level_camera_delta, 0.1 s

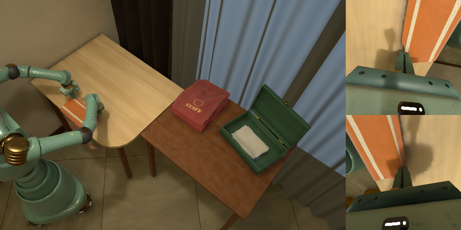R -476 1572 982, -7 100 6, 66 0 75, 2. L -666 1573 1145, 2 100 -2, -66 0 -75, 2. Base. Camera 1615, 1 84 54, 100 -2 0

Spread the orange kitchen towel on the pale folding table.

R502500499500500500502 L500499501500500500498 B517500500
